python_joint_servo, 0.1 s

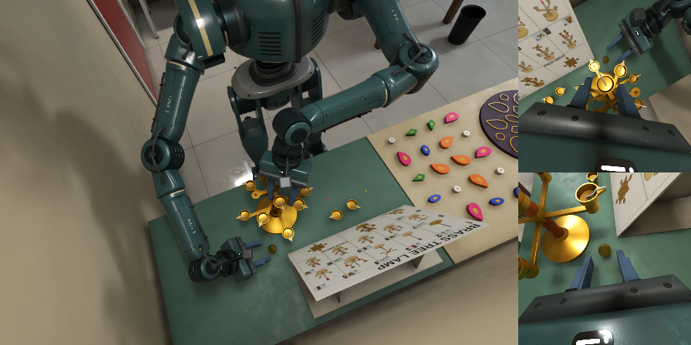R joints 53 40 -69 45 -61 76 -108, 517 -271 60, -7 70 -71, 99 10 0, 43. L joints 85 -7 -88 80 -112 77 47, 452 -176 259, 29 -25 -93, -65 -76 0, 44. Torso joints 452. Base. Camera 691 -263 913, -45 8 -89, 36 93 -9
right.servo_j([0.932, 0.698, -1.206, 0.787, -1.057, 1.333, -1.878])
right.gripper.move(0.043)
left.servo_j([1.485, -0.116, -1.528, 1.400, -1.947, 1.340, 0.829])
left.gripper.move(0.044)
torso.move(0.452)
base.move(0.000, 0.000, 0.000)

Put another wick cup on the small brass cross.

right.servo_j([0.933, 0.698, -1.206, 0.788, -1.057, 1.333, -1.877])
left.servo_j([1.487, -0.018, -1.515, 1.503, -1.920, 1.333, 0.753])
